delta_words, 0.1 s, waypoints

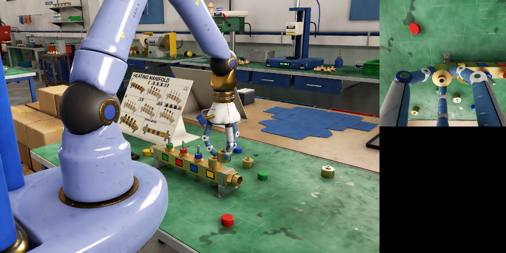R 86 360 898, 0 100 -1, -27 1 96, 34, tips 0 -26 146, 20 11 146, -22 13 146. Base. Camera 506, -1 30 95, 100 3 0

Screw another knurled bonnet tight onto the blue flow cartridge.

R left 39 up 20 away 68 tipaway 1 cw 1 close 15t500512495i484491492m515490493 B500500500
